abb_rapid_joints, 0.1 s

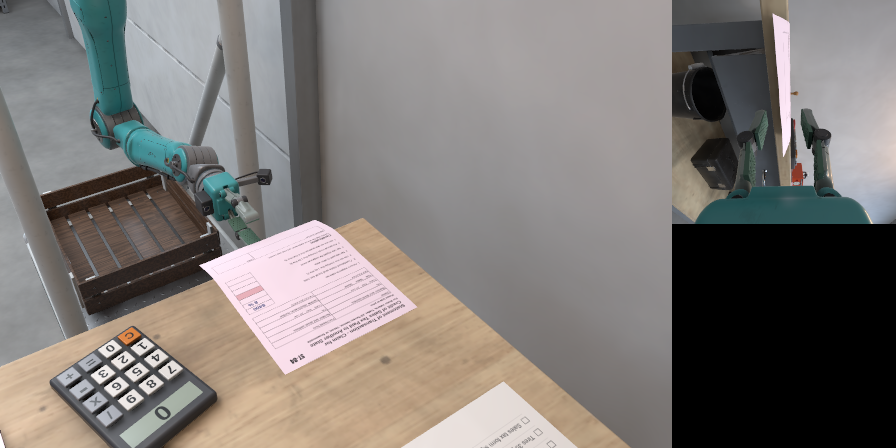R joints -6 -20 126 -22 -18 -69, 809 30 891, 100 0 -2, 2 0 100, 44. Camera 1587 -299 1534, -67 43 -61, 55 84 -1
MoveAbsJ [-6.4,-20.1,125.9,-21.6,-17.8,-69.3], vmax, fine, tool0;
g_MoveTo 43.6;

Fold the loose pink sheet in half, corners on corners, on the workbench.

MoveAbsJ [-6.4,-18.4,124.8,-20.9,-18.6,-70.0], vmax, fine, tool0;
